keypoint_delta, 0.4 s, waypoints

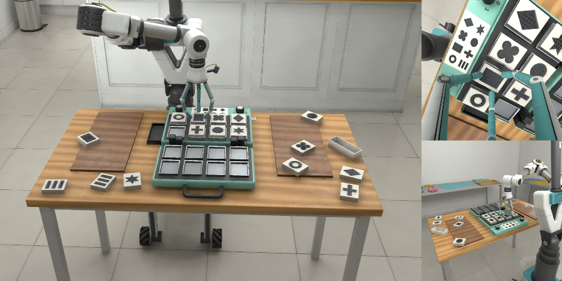R -48 899 1626, 1 100 0, -3 0 -100, 52, tips 0 -32 199, 28 16 199, -28 16 200. Base. Camera 976, 0 53 85, 100 0 0

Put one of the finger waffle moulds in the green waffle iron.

R464475459503500506497500494t500496500i502501500m498501500 B500500500
